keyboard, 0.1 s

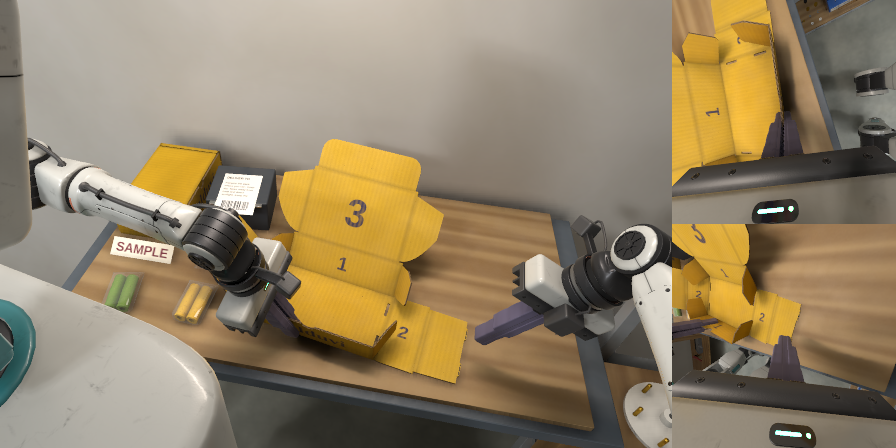R 248 619 393, -45 88 16, 85 48 -20, 0. L -46 674 434, 32 94 13, -33 24 -91, 3. Base. Camera 1517, 3 71 71, 100 -4 0

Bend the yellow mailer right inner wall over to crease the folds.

R> d2 f1 e1 L> x3
